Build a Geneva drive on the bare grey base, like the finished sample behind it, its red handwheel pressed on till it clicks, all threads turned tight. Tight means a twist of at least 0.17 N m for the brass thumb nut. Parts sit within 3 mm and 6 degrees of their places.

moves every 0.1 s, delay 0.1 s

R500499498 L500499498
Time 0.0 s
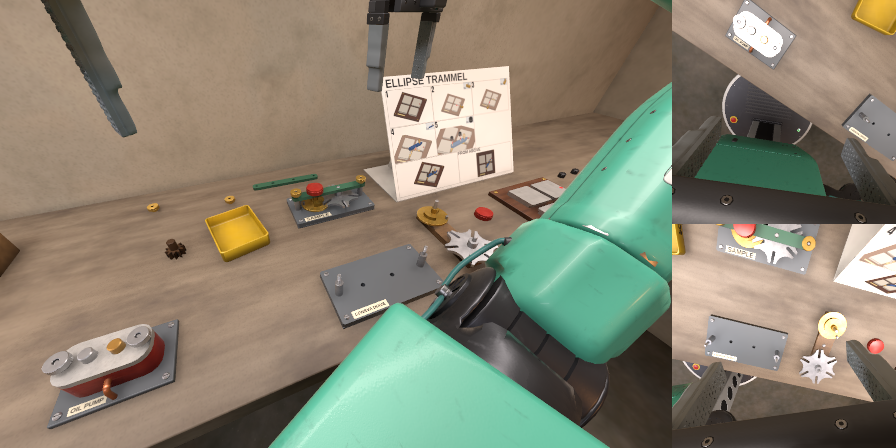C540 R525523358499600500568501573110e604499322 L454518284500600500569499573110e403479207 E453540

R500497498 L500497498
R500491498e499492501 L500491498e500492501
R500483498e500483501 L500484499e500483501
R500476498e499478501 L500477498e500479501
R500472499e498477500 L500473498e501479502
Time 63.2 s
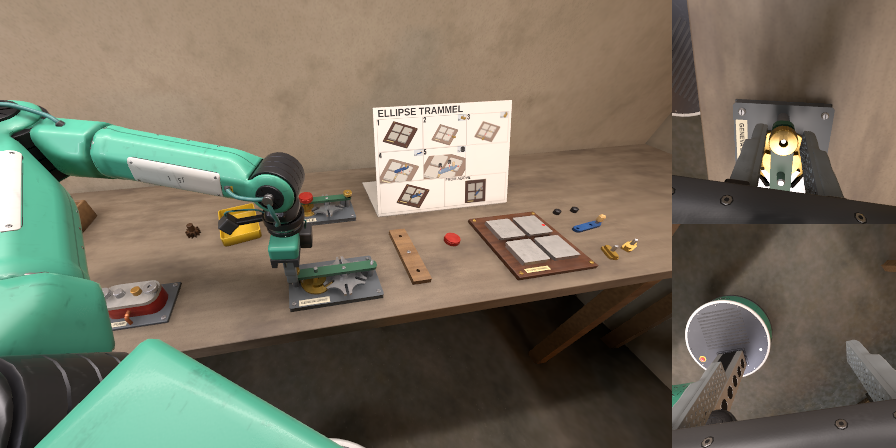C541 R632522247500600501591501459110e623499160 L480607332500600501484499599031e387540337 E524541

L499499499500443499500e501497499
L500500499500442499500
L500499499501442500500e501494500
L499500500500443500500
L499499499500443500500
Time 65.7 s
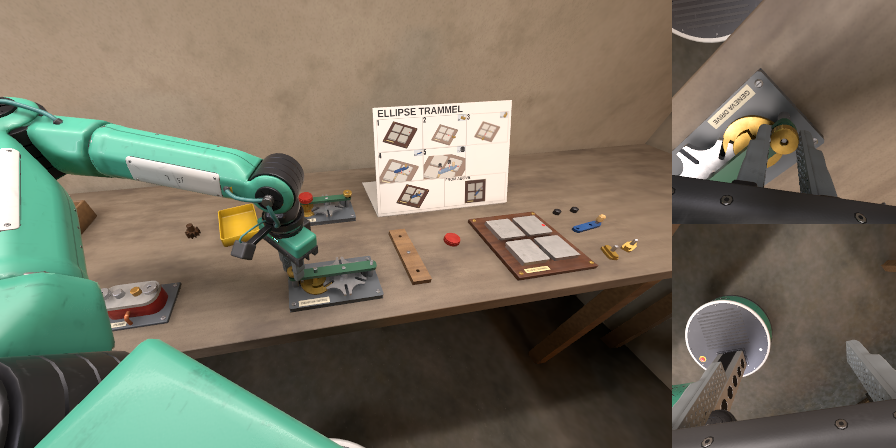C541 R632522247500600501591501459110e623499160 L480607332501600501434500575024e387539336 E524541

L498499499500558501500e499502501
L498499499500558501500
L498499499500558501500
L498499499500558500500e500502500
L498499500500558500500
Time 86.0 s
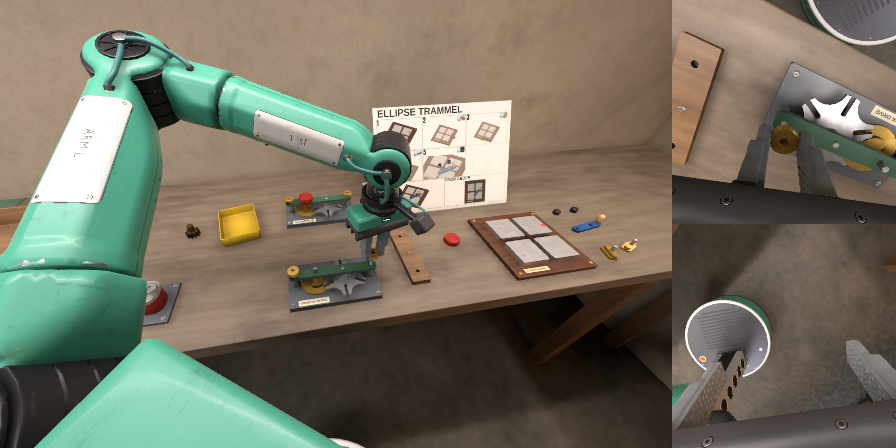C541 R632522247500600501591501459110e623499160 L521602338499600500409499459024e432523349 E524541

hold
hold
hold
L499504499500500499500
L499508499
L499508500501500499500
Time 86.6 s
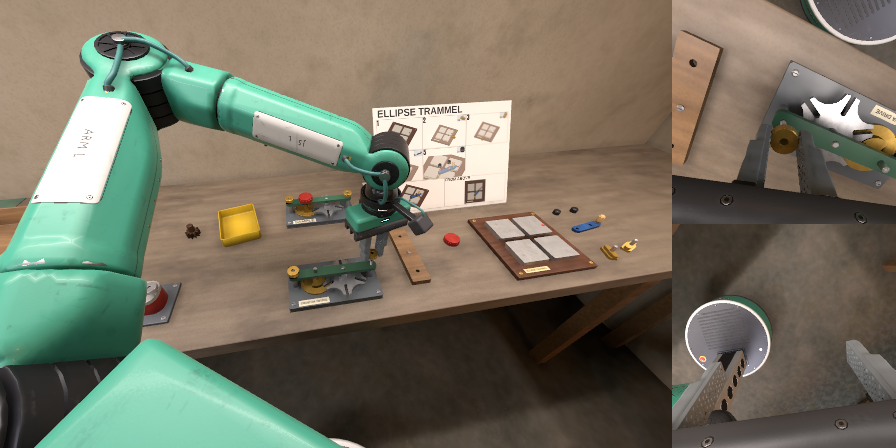C541 R632522247500600501591501459110e623499160 L521603339500600500409500459024e431523350 E524541

L499506500
L499506499
L498506499
L498503500
hold
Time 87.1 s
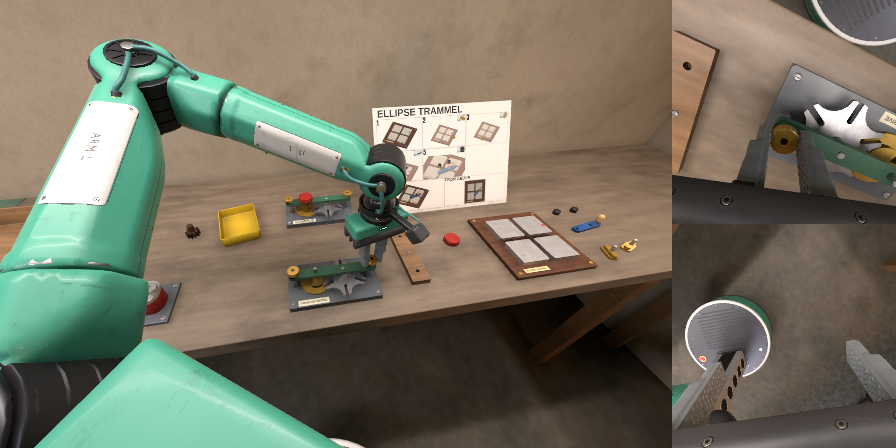C541 R632522247500600501591501459110e623499160 L521607339501600501409501459024e432525350 E524541

hold
hold
L498501500500514501500
L498501500500529501500
L498501500500542500500e500507502
L498501500500550500500
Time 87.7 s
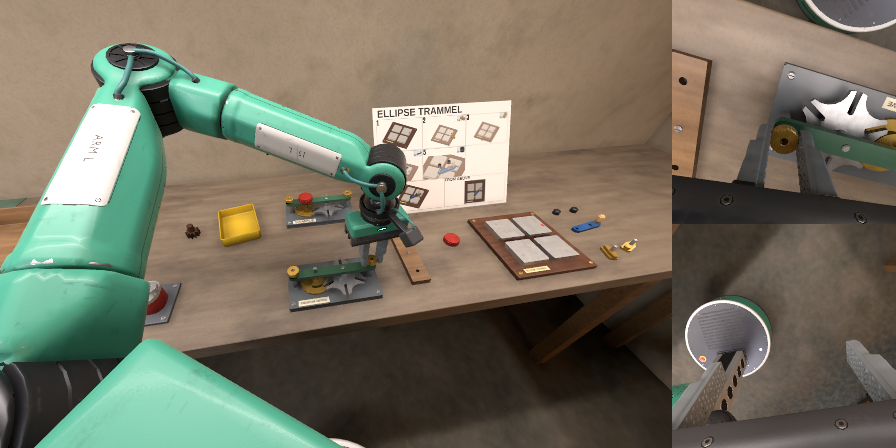C541 R632522247500600501591501459110e623499160 L521607339501600501402501479024e431527351 E524541

L498501500500554501500
L498501499500555501500
L498501499500555500500e500510503
L498501499500555500500
L498501499500555501500
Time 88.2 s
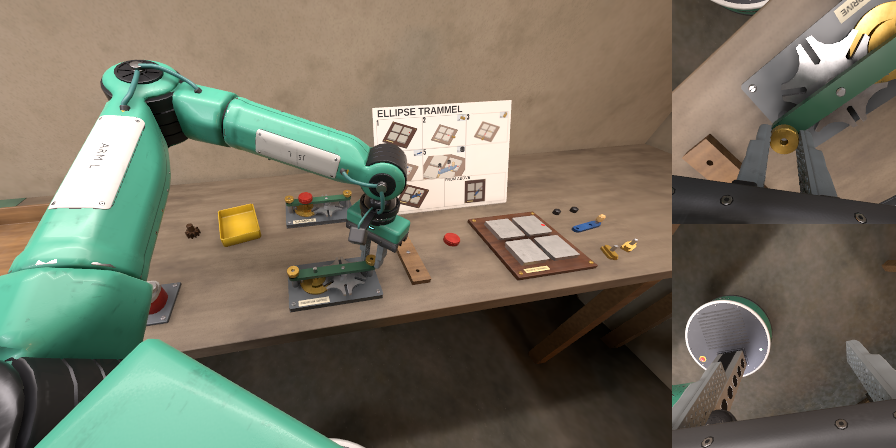C541 R632522247500600501591501459110e623499160 L521607338501600500429501571024e431531352 E524541

L498501499500555501500e502508502
L498501499500555500500
L498501499500555500500
L498501499500555500500e500508502
L498501499500555500500
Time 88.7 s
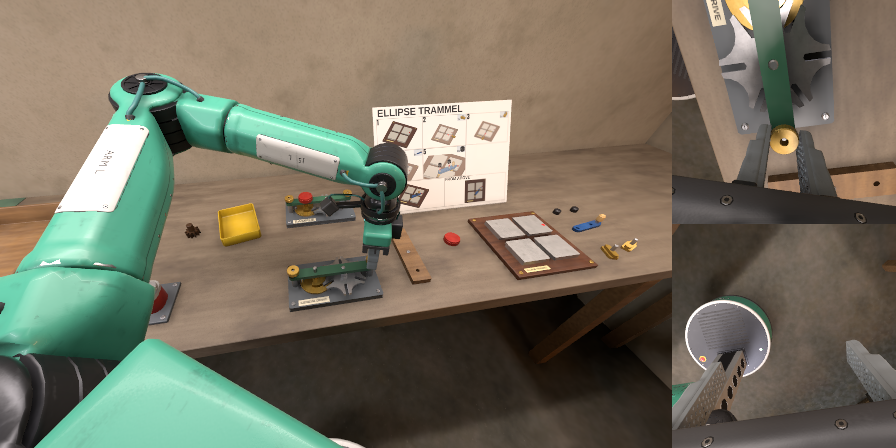C541 R632522247500600501591501459110e623499160 L521606338501600500525499597024e430536354 E524541

L498501499500555500500
L498501499500555500500e499508502
L498501499500555500500
L498501499500555500500
L498501499500555500500e500506501
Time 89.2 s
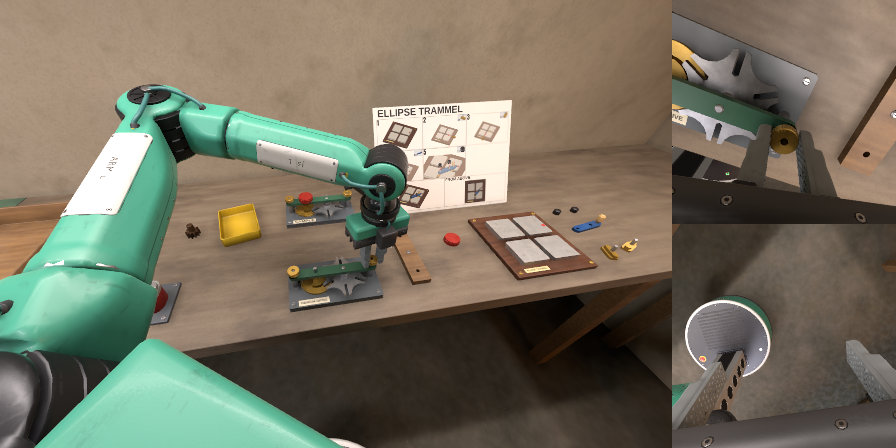C541 R632522247500600501591501459110e623499160 L521607338501600500596499527024e430540355 E524541

L498501499500555500500
L498501499500556500500
L498501499500555500500e500506501
L498501500500555500500
L498501500500554500500
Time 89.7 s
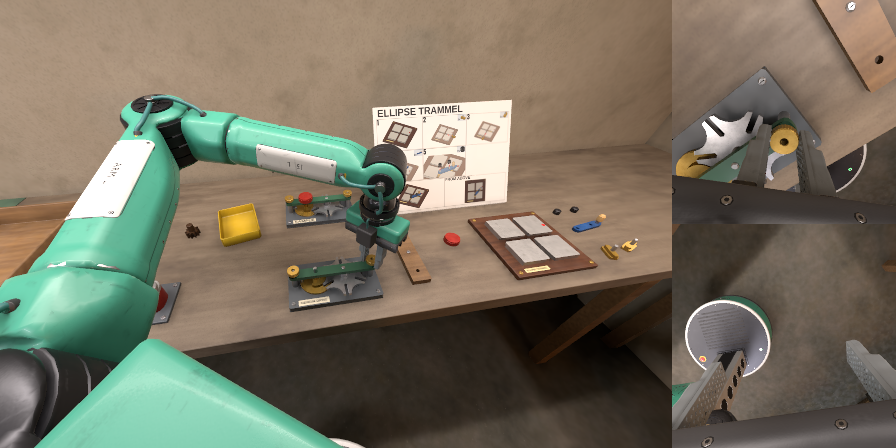C541 R632522247500600501591501459110e623499160 L521607338501600500572499431024e429543355 E524541

L498501500500546500500
L498501499500535500500e501501500
L498501499500520500500
L498501499500507500500
hold
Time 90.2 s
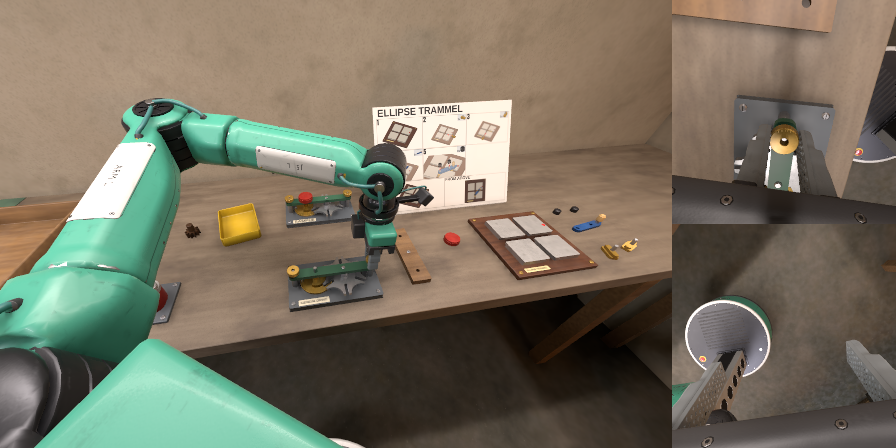C541 R632522247500600501591501459110e623499160 L521607338501600500508500400024e429544355 E524541

hold
L499499500
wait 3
L498500499500499500510
L498501499500496500507
L498501499500484500500
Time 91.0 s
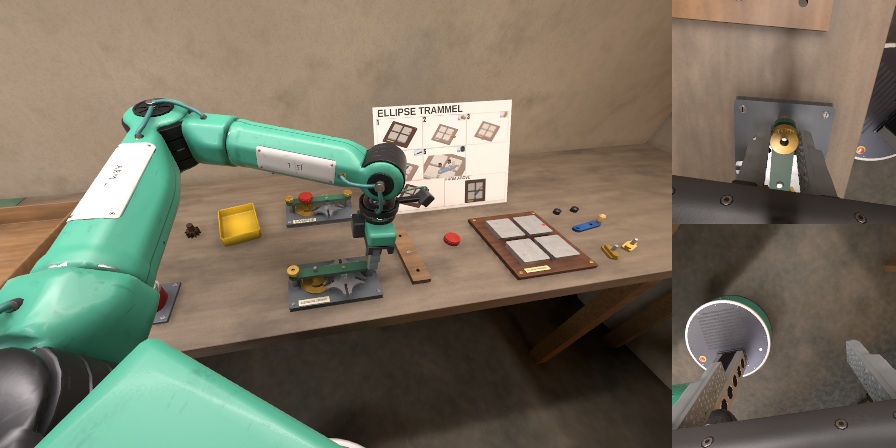C541 R632522247500600501591501459110e623499160 L521607338501600500507500400025e429545355 E524541

L499500499500471500500
L499499499500458500500e502494499
L499498500500448500500
L499498500501443500500
L499499499500443500500e502494499
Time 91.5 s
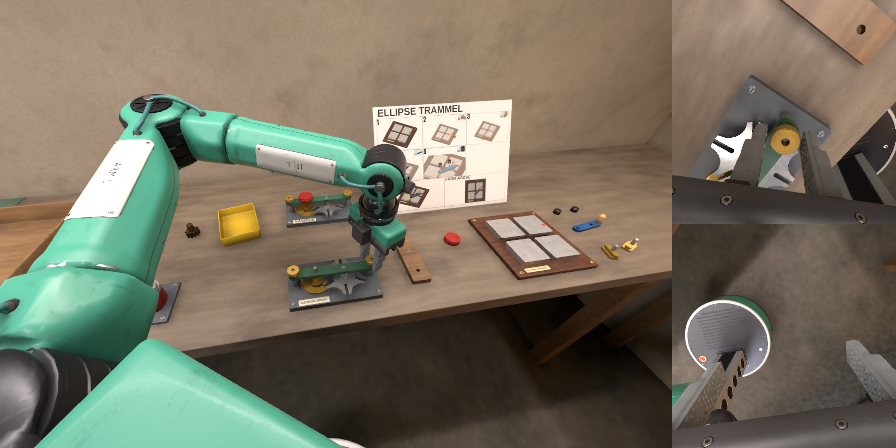C541 R632522247500600501591501459110e623499160 L520607338501600500564500423031e429543355 E524541

L500499499500444500500
L500499500500444500500
L499499500500443499500e500492498
L498499500500443499500
L499499499500443500500
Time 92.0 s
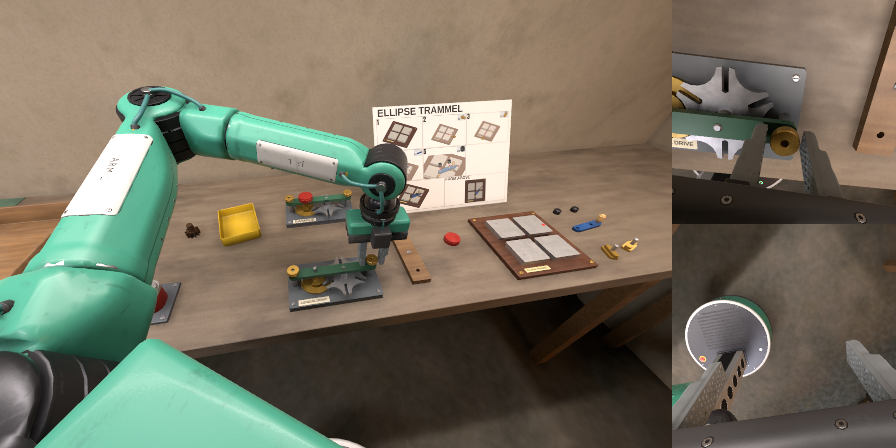C541 R632522247500600501591501459110e623499160 L521607338501600500598499521031e429539354 E524541

L499499499500443500500e502494499
L499499500501444500500
L499499500500444500500e502491498
L499499499500443500500
L499499499501443500500
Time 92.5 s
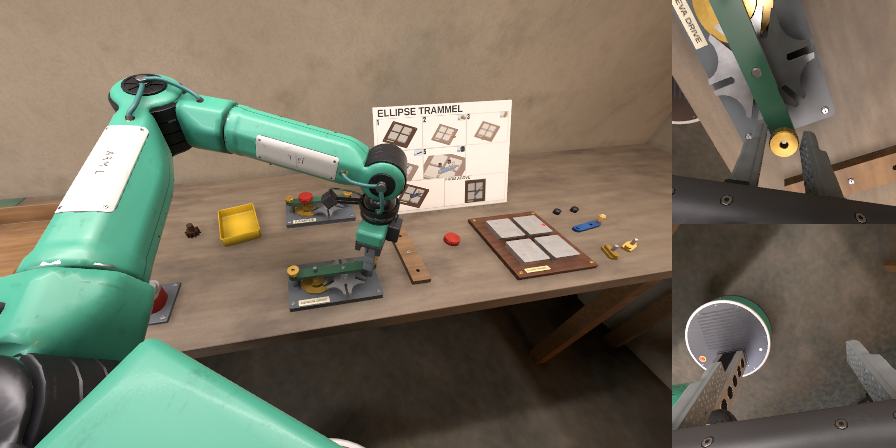C541 R632522247500600501591501459110e623499160 L521607338500600500527500596031e430535353 E524541

L499499499501443499500e502491497
L499499500500444499500
L499499500500444500500e504489497
L499499499500443500500
L499499499500443500500
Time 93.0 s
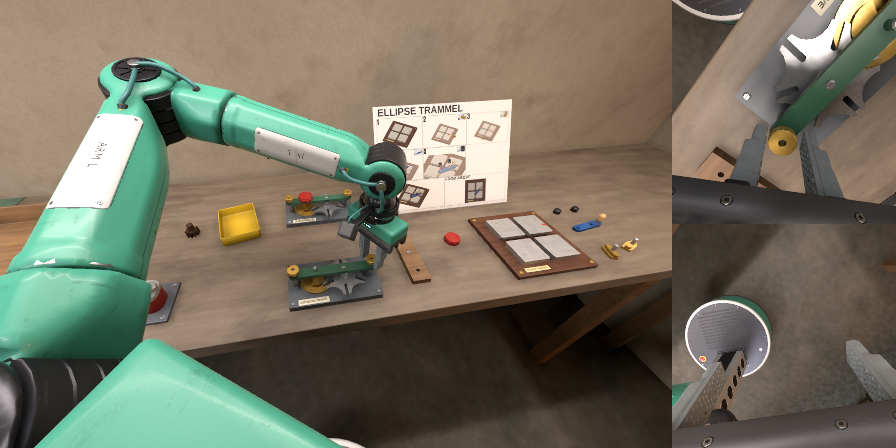C541 R632522247500600501591501459110e623499160 L521606338501600500428500569031e431529352 E524541

L499499500500443500500e503490497
L498499500500444500500
L499499499501443500500
L499500499500443500500e505488496
L499499500500445500500
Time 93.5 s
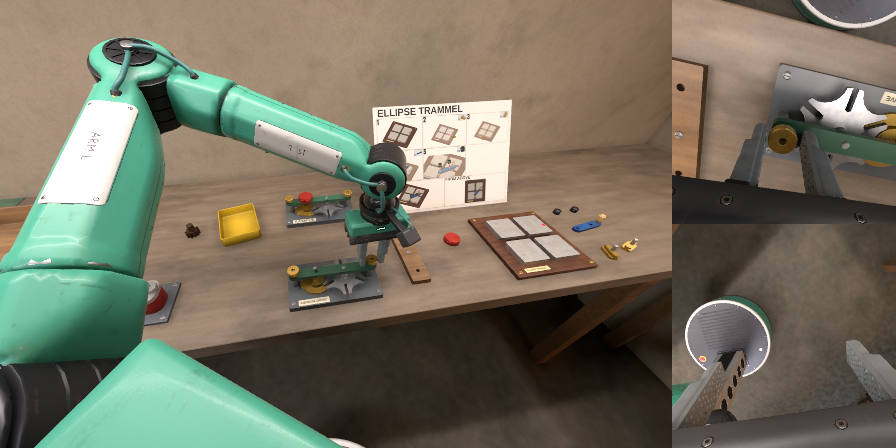C541 R632522247500600501591501459110e623499160 L521606338500600500405501468031e432524350 E524541

L499499500500453500500
L499499500500464500483
L499499499500481500500
L498500499500498500500
L499500499500515500500
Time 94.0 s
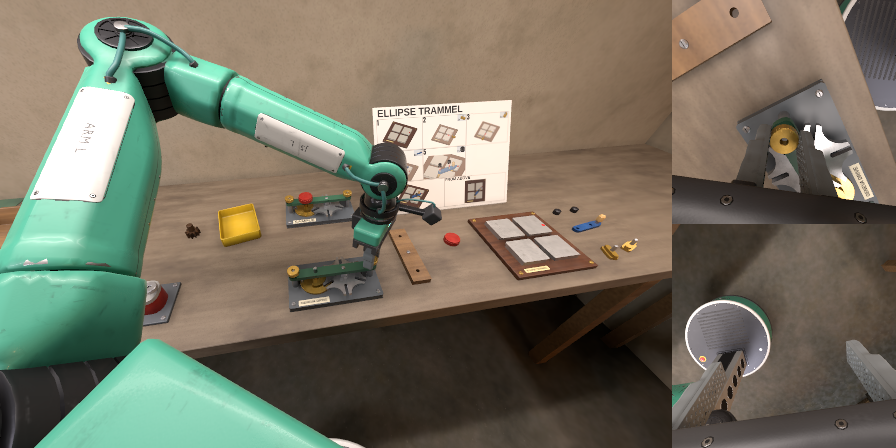C541 R632522247500600501591501459110e623499160 L521606338500600500453500412024e434519348 E524541

L499500499500530500500e499506502
L499500499500544500500
L498500499500553500500
L498500499500558500500e496512505
L498500499500558500500
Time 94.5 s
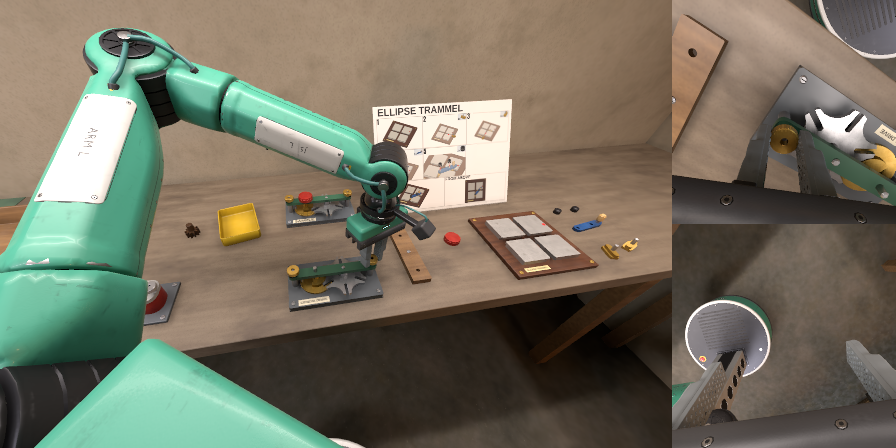C541 R632522247500600501591501459110e623499160 L521606338500600500410501456024e432523350 E524541

L498500499500558500500
L498500499500558500500e498512504
L498500499499558500500
L498500499499558500500
L498500499500558500500e499510503
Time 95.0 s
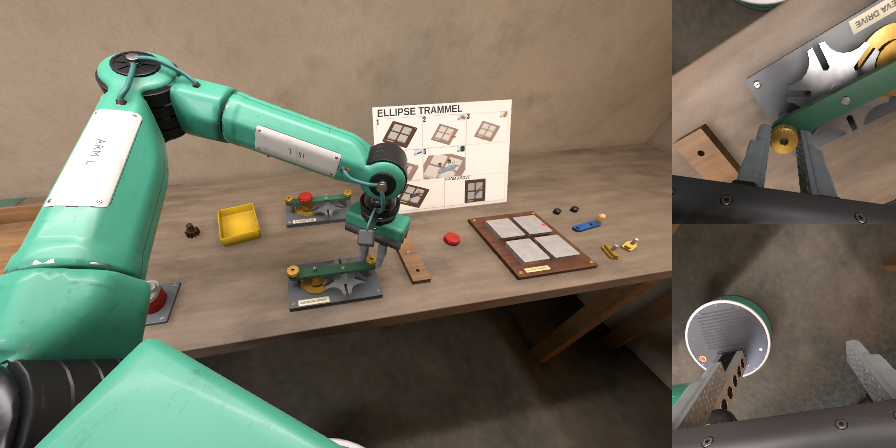C541 R632522247500600501591501459110e623499160 L521606338501600500420500560024e431529352 E524541

L497500499500558500500
L497500499500558500500
L497500499500558500500e499509502
L497500499500558501500
L497500499500558501500
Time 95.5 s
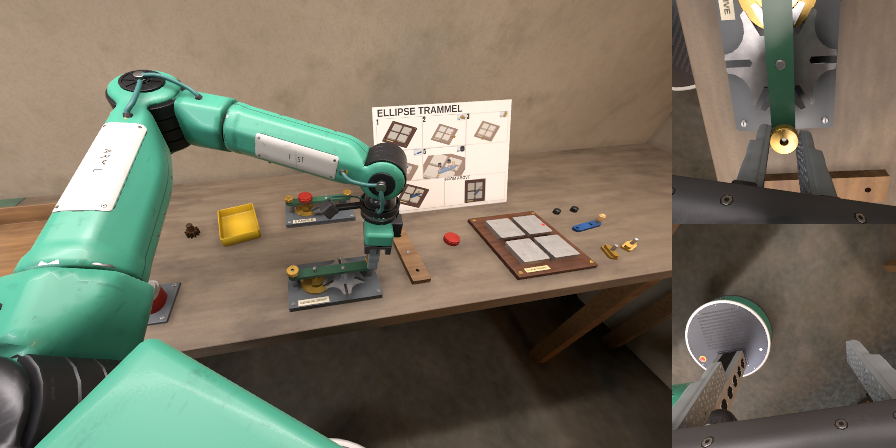C541 R632522247500600501591501459110e623499160 L521606338501600500517499599024e430534353 E524541

L497500500500559500500e499509502
L497500500500558500500
L497500500500558501500
L498500500500559501500e500507502
L498500500500558500500
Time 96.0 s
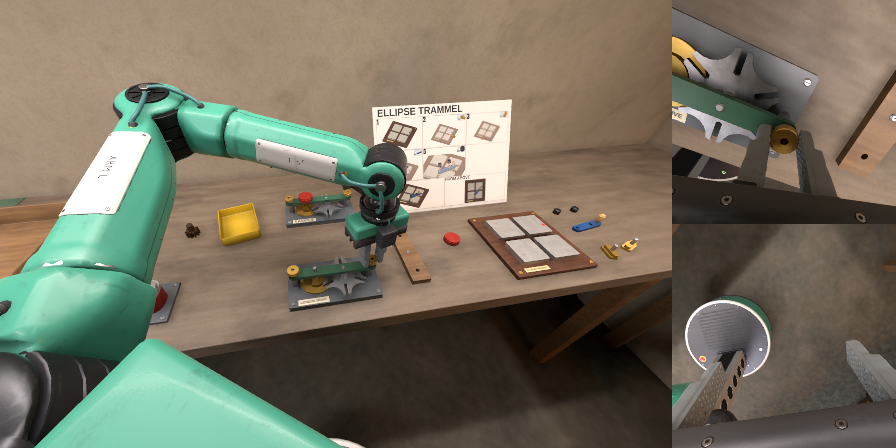C541 R632522247500600501591501459110e623499160 L521606338501600500596499529024e429539355 E524541

L498500500500557500500
L498500500500558501500e501507502
L498500500500557501500
L498500500500558500500e500506501
L499500500500556500500
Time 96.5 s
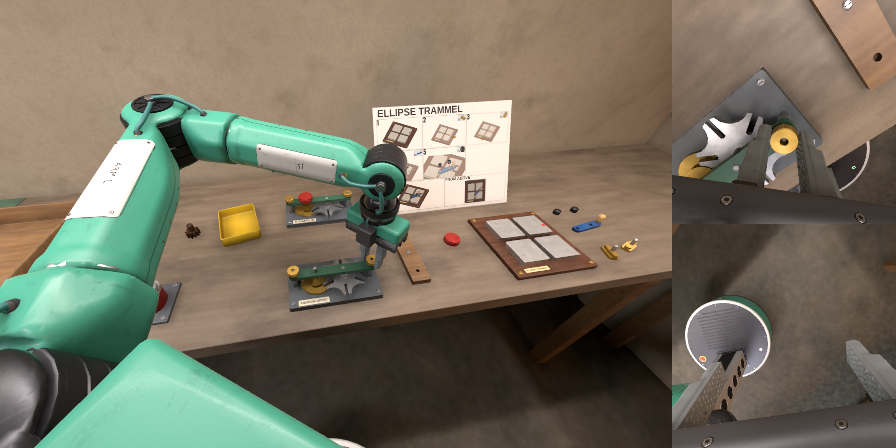C541 R632522247500600501591501459110e623499160 L521607338501600500570500428024e429543355 E524541

L499500500501548500500
L499500500500537500500e502501500
L499500499500521500500
hold
L499500499500501500500
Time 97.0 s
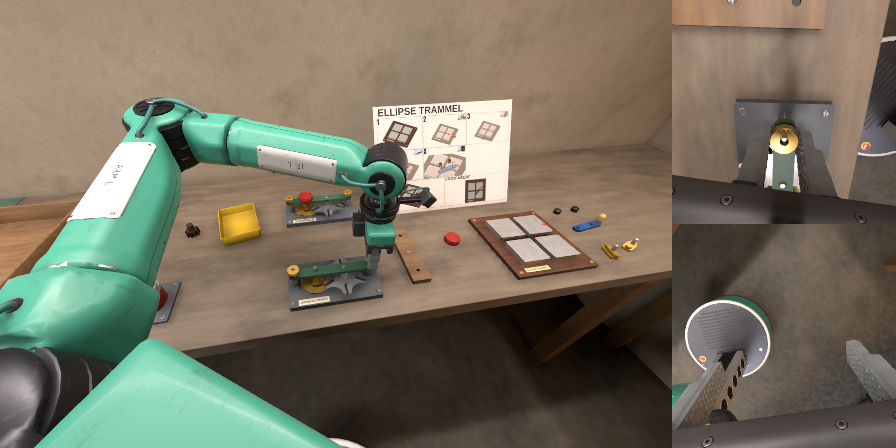C541 R632522247500600501591501459110e623499160 L521606338501600500500500400024e429544355 E524541

hold
L499500499500500500510
L499500499500499500507
L499500500500495500500
L499499500501483500500
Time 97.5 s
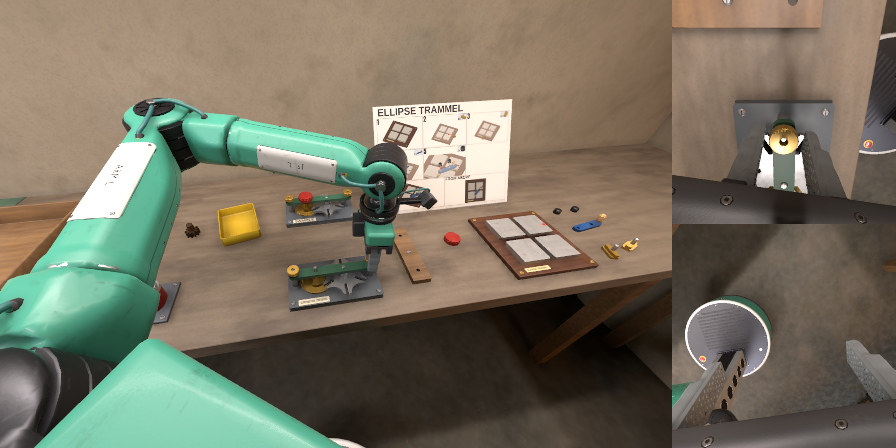C541 R632522247500600501591501459110e623499160 L521606338500600500499500400031e429544355 E524541

L499499499501470500500
L499499499500457500500
L499499500500448499500e500495499
L499499500500443499500
L499499499500442500500e501492499
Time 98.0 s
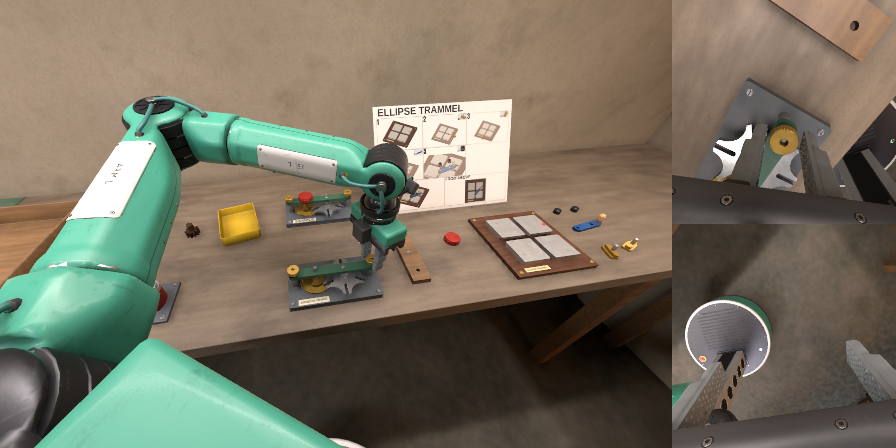C541 R632522247500600501591501459110e623499160 L521606338501600500559500419031e429543355 E524541

L499500499500442500500
L499499500500443500500
L498499500500442500500e500494499
L498499499500442499500
L499499499501443499500e501492498
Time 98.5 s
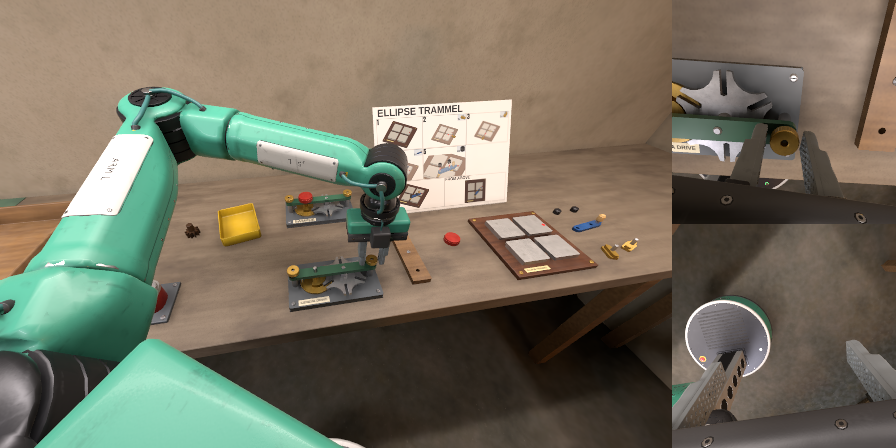C541 R632522247500600501591501459110e623499160 L521607338500600500599500517031e430540355 E524541

L499500500500442500500
L499499499500442500500
L499499499500443500500e502491498
L499499500500443500500
L499499500501442500500
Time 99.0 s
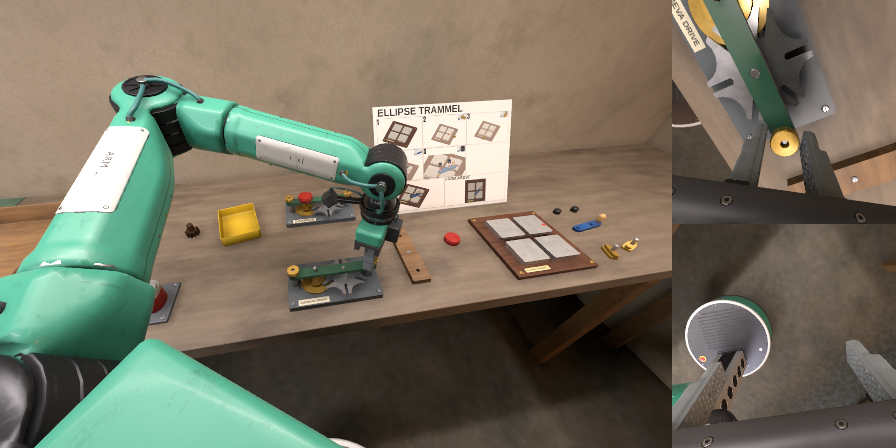C541 R632522247500600501591501459110e623499160 L521607338500600500530500595031e430535353 E524541

L499499499501442500500e502491498
L499499499500443499500
L499500499500443499500e502490497
L499499500500442500500
L499499500500442500500
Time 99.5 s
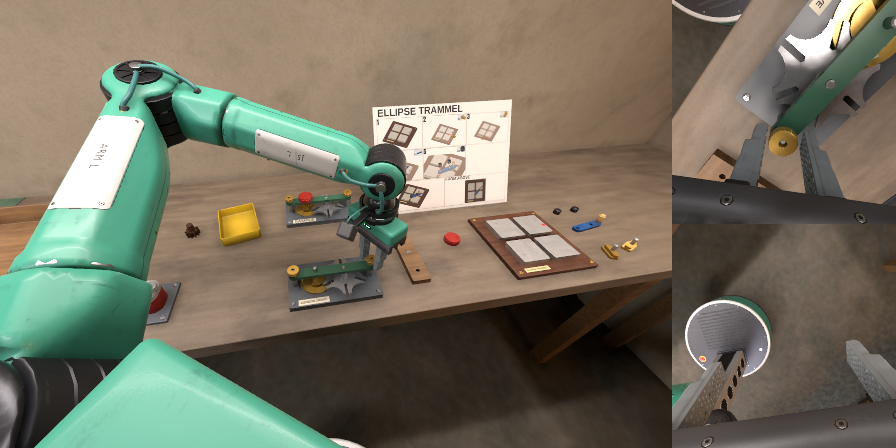C541 R632522247500600501591501459110e623499160 L521607338501600500429501570031e431530352 E524541

L499499500500442500500e503489497
L498499499500442500500
L499499499501442500500
L499500499500443500500e505487495
L499499500500444500500
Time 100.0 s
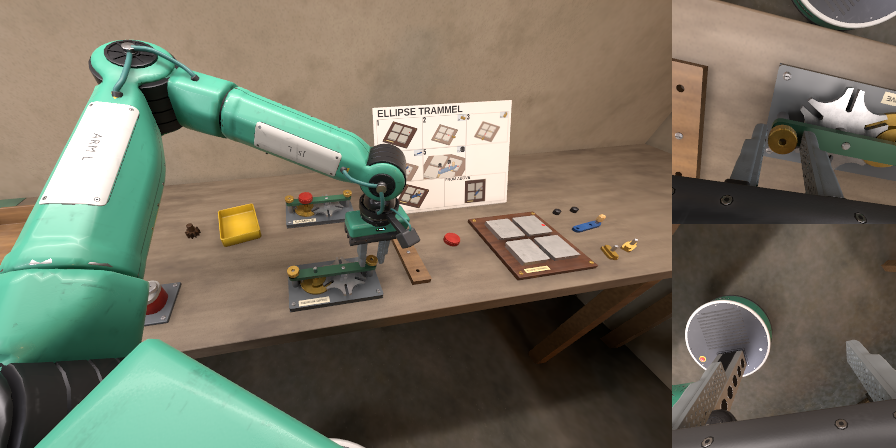C541 R632522247500600501591501459110e623499160 L521607338501600500405501468031e432525350 E524541

L499499500500452500500
L499499499500463500483
L499499499500481500500
L498499500500498500500
L498499499500516500500
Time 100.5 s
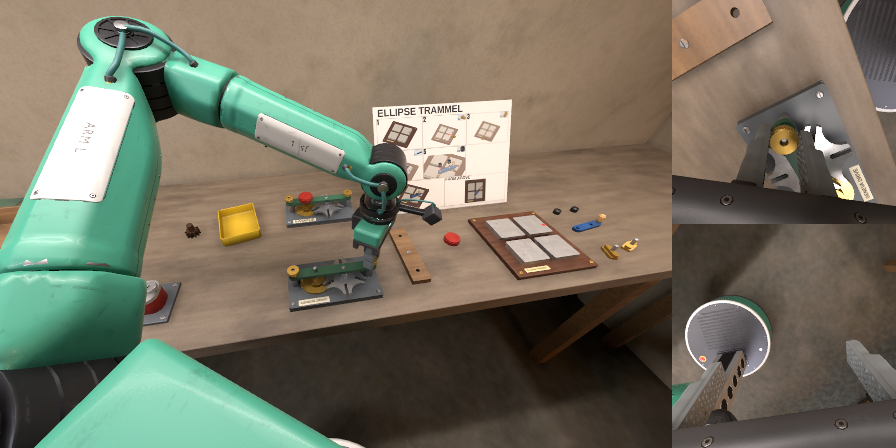C541 R632522247500600501591501459110e623499160 L521607338501600500454500411024e434519348 E524541

L498500499500530500500
L498500499500544500500
L498500499500554500500e498510504
L498500499500557500500
L498500499500558500500
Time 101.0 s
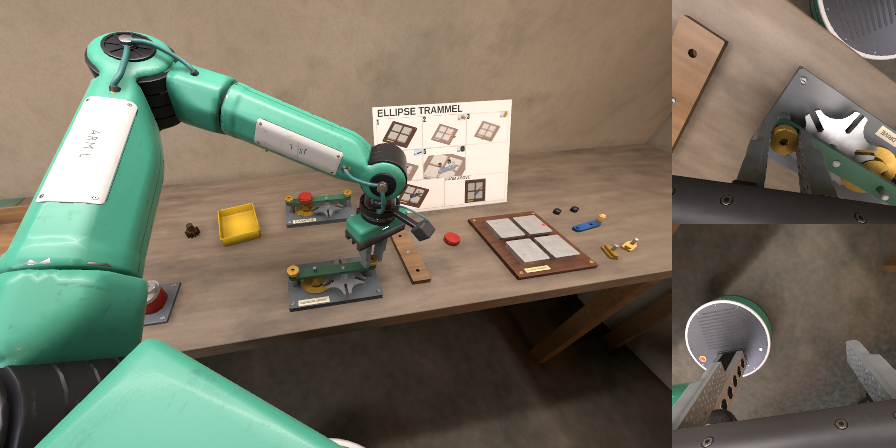C541 R632522247500600501591501459110e623499160 L521607338501600500410501456024e432523350 E524541

L498500499500558500500
L498500499500558500500
L498500499500558500500e499510503
L498500499500558500500
L498500499500558500500
